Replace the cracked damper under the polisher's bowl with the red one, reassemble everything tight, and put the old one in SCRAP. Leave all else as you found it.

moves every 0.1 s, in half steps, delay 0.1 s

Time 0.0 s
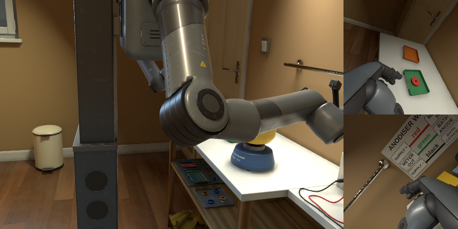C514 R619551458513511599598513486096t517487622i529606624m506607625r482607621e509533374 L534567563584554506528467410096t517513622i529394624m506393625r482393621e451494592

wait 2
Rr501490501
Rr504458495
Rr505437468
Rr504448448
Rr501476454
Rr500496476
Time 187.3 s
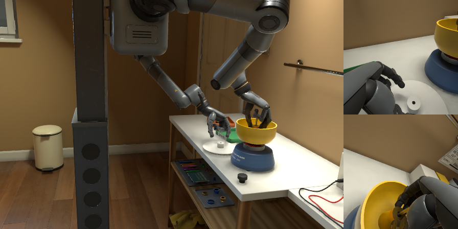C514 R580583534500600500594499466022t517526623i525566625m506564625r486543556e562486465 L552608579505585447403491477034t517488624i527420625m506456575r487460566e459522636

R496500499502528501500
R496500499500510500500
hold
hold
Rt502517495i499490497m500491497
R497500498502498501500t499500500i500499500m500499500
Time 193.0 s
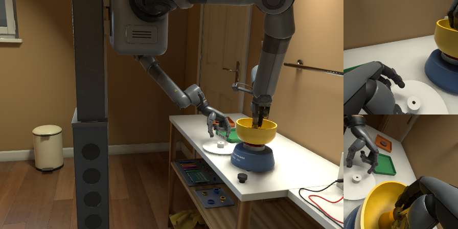C514 R580583534500600500540500592022t515526623i525565624m506564624r486543556e559473448 L552608579505585447403491477034t517488624i527420625m506456575r487460566e459522636

R501498498500524500500
R501498498500516500500
hold
Rt510532487
hold
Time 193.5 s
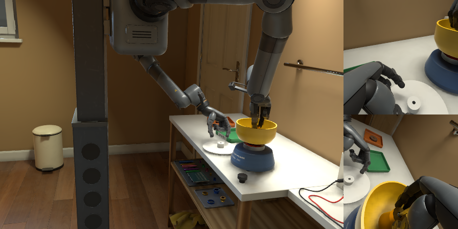C514 R580583534500600500551500586022t515526623i525565624m506565624r486543556e559473449 L552608579505585447403491477034t517488624i527420625m506456575r487460566e459522636

hold
R500498500500510500500
R500498500500520500500
R500498500500524500500
R501498498500522500500
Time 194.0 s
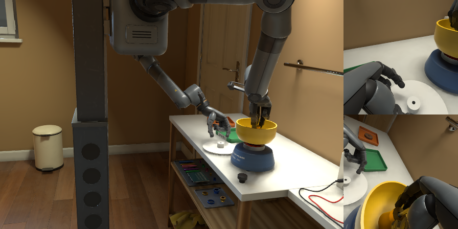C514 R580583534500600500558500582022t516526623i525565624m506564624r486543556e559473449 L552608579505585447403491477034t517488624i527420625m506456575r487460566e459522636

R501498498500514500500
hold
hold
R499500497500512500500
R499500497500522500500t511532487e505496511
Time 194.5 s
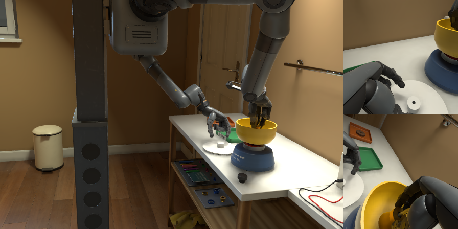C514 R580583534500600500566500575023t515526623i525565624m506565624r486543556e560473450 L552608579505585447403491477034t517488624i527420625m506456575r487460566e459522636

R499498497498526499500
R499498497498524499500
R498500499500516500500
Rm500486494
hold
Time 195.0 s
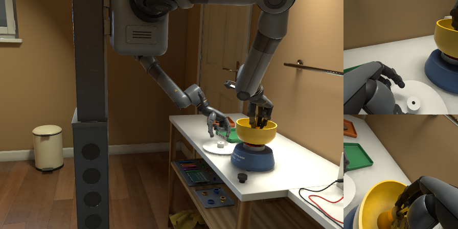C514 R581583533500600500576500564022t516526623i525566624m506562623r486543556e560473452 L552608579505585447403491477034t517488624i527420625m506456575r487460566e459522636

hold
Rt505517495i499491497m500493497 L499512494t500495500i500505500
Rt500501500i500500501m500499500 L499524487
R495498504500496500500t500499500i500501500m500501500 L501532481498498499500i500505500
R496500502500488500500t501499500i500501500m500502500 L502534479t500496500i500505500
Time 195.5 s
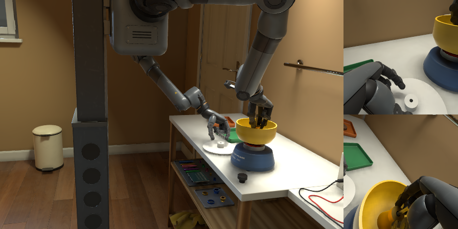C514 R581582533501600500576499565025t515524623i525567625m506563624r486543556e560473452 L552613576506584446403491477028t517484624i526424625m506456575r487460566e458526632

R496500502499474502500t501499499i500502499m500502499 L499526484500500500500t500496500i500505500
R496500502499458502500t501498500i500503500m500503500 L498514492i500505500
R496500502502434501500t501492500i501509500m500511500r500498504 L501506496t500496500i500505500
R499500502500416500500t501488501i501513500m500518500r500497506 Lt500496500i500505500
R501500498500408500500r500498507 Lt500495500i500505500
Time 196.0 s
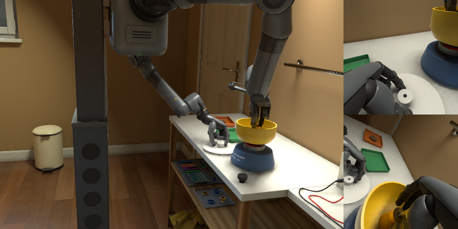C514 R580583534500600500543500590037t517519623i526574625m506571624r487542559e559473449 L552617574506584446403491477020t517479624i526431625m506456575r487460566e458529629

R501500498500408500500m500508501r500499506 Lt500495500i500505500
R501500496500406500500r500500504 Lt500495500i500505500
R501498498499412502500 Lt500499500i500501500
R500490500499446502500m500499500r500500501 Lt500492498i499508497m500500499r500500499
R501480503500482500500r500500501 Lt501484495i499515494m500500497r500500497
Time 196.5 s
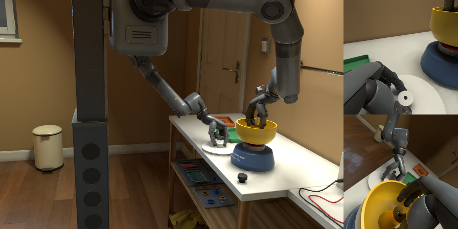C514 R580582534500600500463500593055t517511623i527582625m506583625r487540566e560478452 L552617574506584446403491476014t517476624i525435625m506456575r487460566e458529629

R500464500 L500494500t502479493i499520492
R498450499 L498488499t502480494m500500497r500500497e507488512
R498438499 L500474500t504480495m500500497r500500497e506480519
R498436499 L500460500t505481495i498520493m500500497
R494442491499498502500 L500442500t506481495m500500497r500500497
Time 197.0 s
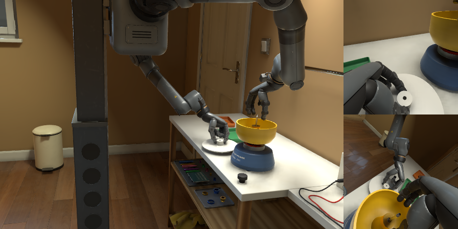C514 R580570533501600500461500592055t517511623i527582625m506583625r487540567e560471451 L552613574506584446403492476011t514473623i525436624m506456570r487460562e459527631

R487454477499494502500 L501426498500502500500
R478472451500490500500 L502414494m500500497r500499497
R468490430500488500500 L503408492500504500500
R461502415502486501500 L504404491e523434540
R457508410502484501500 L507400490500504500500m500500497r500499498
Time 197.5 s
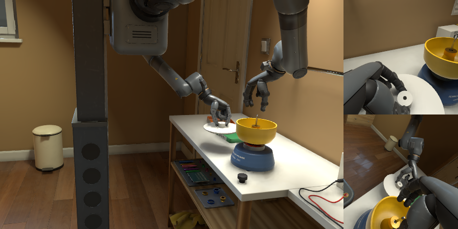C514 R574561522501600500454500589055t517511623i527582625m506583625r487540567e556462441 L553591573505584447403492478011t515473623i525436625m506456566r487459558e461515641

R457514410499482502500 L504400491499506502500
R460522417497482501500 L504402491
R467540431499482502500 L510414485500504500500
R476562450499482502500 L517428475500504500500t506480494m500499499r500499500
R489584470500484500500 L530452460500504500500
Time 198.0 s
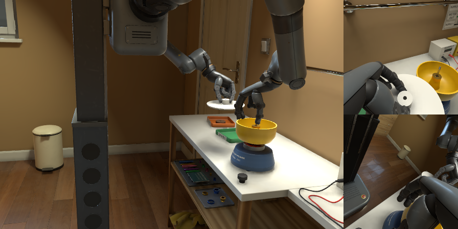C514 R563571499500600500438500579055t517511623i527582625m506583625r487540567e547465427 L556564569503584446402491481011t515473623i525436625m506456564r486458556e468496649

R496598485500484500500 L541476448500504500500
R498602489498482499500 L549496439500504500500e569534477
R495600489498484499500 L554504432500504500500
R494588491500488500500 L554506428500504500500
R496572495500490500500 L550508427498504499500
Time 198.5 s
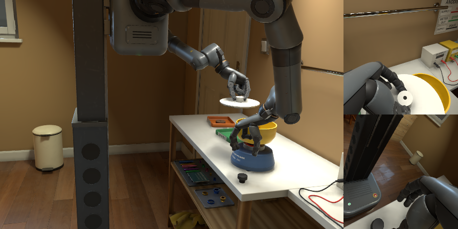C514 R562595495500600500428500569055t517511623i527582625m506583625r487540567e552479433 L567562554501584446402491485011t516473623i525436625m506455563r486457556e483502644

R498548496 L546506432498504499500
R498526499 L541506443
R500510500 L529502462
L516502477t506480494i498520492
L505500489500502500500
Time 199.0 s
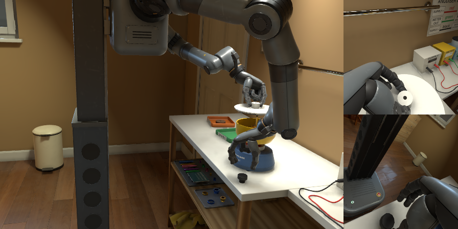C514 R561605495500600500426500567055t517511623i527582625m506583625r487540567e552488437 L579564538499584446401491487011t516473623i525436625m506455563r486457556e499512632

hold
R500498500
hold
hold
hold
L503500499
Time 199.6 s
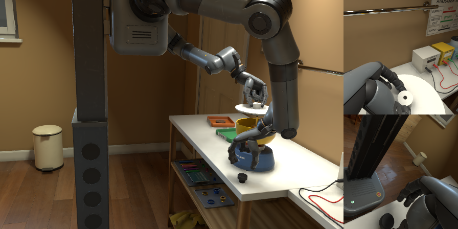C514 R561605495500600500426500567055t517511623i527582625m506583625r487540567e552488437 L579564538499584446401491488012t517473623i525436625m506455563r486457556e499512631

L504502501
L506506499498498499500
L506512499e502502497
L503516499e502502497
L500514500
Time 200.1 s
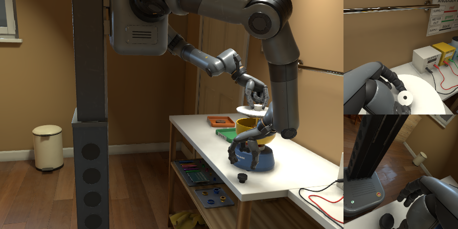C514 R561605495500600500426500567055t517511623i527582625m506583625r487540567e552488437 L580566538500584445401491487012t517473623i525436625m506455563r486457556e499512631

L497512501
L499508502
L500504500
hold
hold
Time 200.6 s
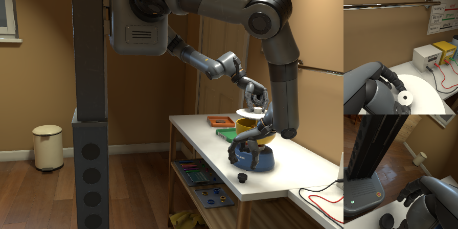C514 R561605495500600500426500567055t517511623i527582625m506583625r487540567e552488437 L580569538500584445401491487012t517473623i525436625m506455563r486457556e499514630

L500506500
L500514500
L499524502
L499530502
L499530502
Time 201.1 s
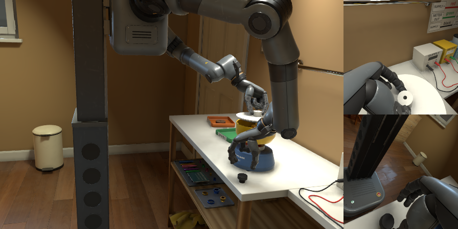C514 R561605495500600500426500567055t517511623i527582625m506583625r487540567e552488437 L580573538500584445401491487012t517474623i525436625m506455563r486457556e499515629

L502522501
L502514501
L501508503
hold
hold
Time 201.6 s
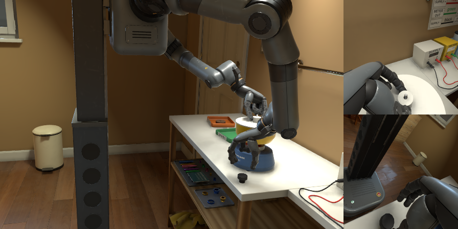C514 R561605495500600500426500567055t517511623i527582625m506583625r487540567e552488437 L580577538500584445401491487012t517474623i525436625m506455563r486457556e497518627

R501512498500498500500t500503500i500497500m500497500 Lt504485496i498516494
R502528497t500505500i500495500m500495500 Lt501495499i499505499
R504542498t500505500m500495500 Lt500501500i500499500
R504546498t500505500i500495500m500495500 Lt500501500
R501534498t500504500i500495500m500494500 L499494504t500501500i500498500
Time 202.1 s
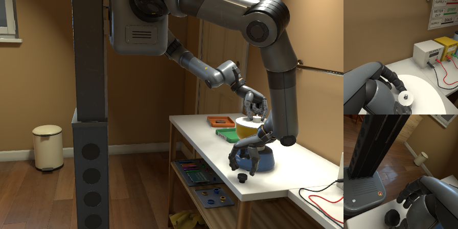C514 R562612494500600500425500566046t517515624i526578625m506578625r487540567e552493439 L580577538500584445401491487015t517476624i525435625m506455563r486457556e497518627

R500520500t500504500i500495500m500494500 L499488509t500501500i500498500
Rt500504500i500495500m500494500 L496476517t500505500i501493500m500501502r500501502
Rt500504500i500496500m500494500 L489470526t500511500i501489500m500501506r500501505
Rt500504500i500496500m500494500 L477472540500502500500t500515500i502485500m500500507r500503507
Rt500504500i500495500m500494500 L462478552t500517500i502483500m500500506r500502507e463460547
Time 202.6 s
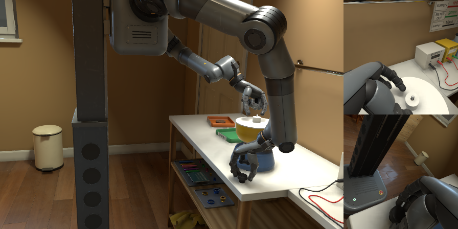C514 R562615494500600500425500566031t517521624i526570625m506568625r487540567e552497441 L578571544500584445401491488030t517486624i526423625m506456568r487459561e494513633

Rt500504500m500494500 L448486561500502500500t500515500i502484500m500500506r500501505
Rt500499500i500495500m500497500 L439494565
Rt500505499i500498500m500497499 L434496564500504500500m500500503
Rt501516497i500495499m500494497r500500498 L436498565r500500501
R500496500500498500500t502525493i499491497m500490495r500500497 L439504565m500500501
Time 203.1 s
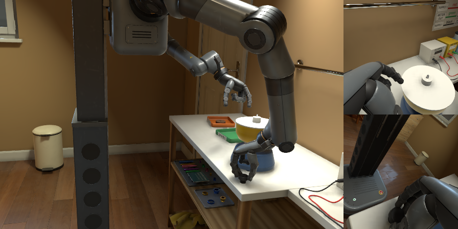C514 R562615494500600500425500566027t517522624i525566625m506564625r487540567e552497441 L563569560499584446401492490053t517501624i528408625m506456574r487460566e480504644

R500488500500494500500t502526493i499489497m500489495 L443510563500502500500
R500472500500484500500t502526492i499487496m500486495r500500497 L445520562
R500454500500472500500r500500497 L450526563502502501500
R501434503500458500500 L454532560502504501500
R501416503500444500500t503525492i499487496r500500497 L457534560
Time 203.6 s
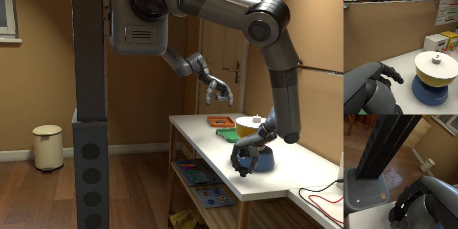C514 R562605494500600500413500549024t516525623i525567625m506564625r487540562e555489442 L547574579497584447401492492053t517501624i528407625m506456575r487460567e460492650

R503404507498436499500 L459532557
R503398509497432501500e524424536 L463528550
R503392509499430502500r500501497e518418534 L473522535500502500500
R503392509499430502500 L485512521
R505392511497430501500 L493504510
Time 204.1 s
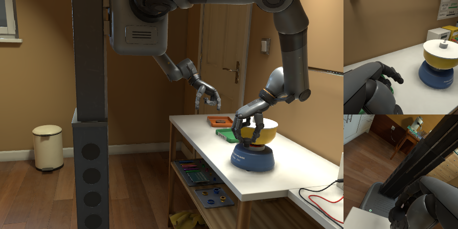C514 R563577496501600501401501487024t517525623i525567625m506564625r487541558e559468449 L538581590496584446401492493053t517501624i528407625m506456575r487460567e452489650

R504400515497430501500
R511418530499430502500m500486494r500502499
R519442547499430502500 L500500500
R530472566497430501500
R537496584497430501500e513502608
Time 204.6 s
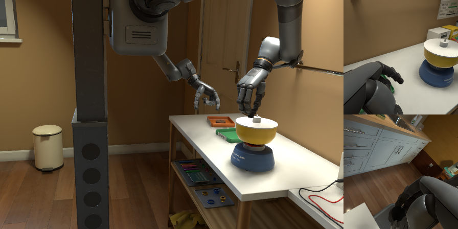C514 R567559504500600501425501434024t517525623i525567625m506564625r486543556e560457458 L538581590496584447401491493053t517501624i528407625m506456575r487460567e452489650

R540508590500430500500
R538510589500432500500
R536510583500436500500
R532510573501442498500
R523506555501458498500
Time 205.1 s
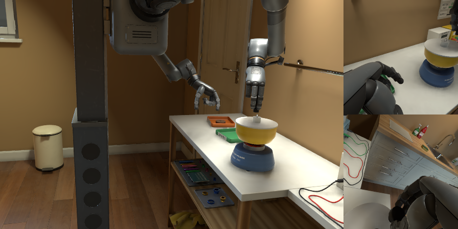C514 R578561529499600500484499401024t517525623i525567625m506564625r486543556e561461489 L538581590496584446401491493053t517501624i528407625m506456575r487460567e452489650

R513504533501474498500
R507502515501486498500
R503502502501496498500
R501500498
hold
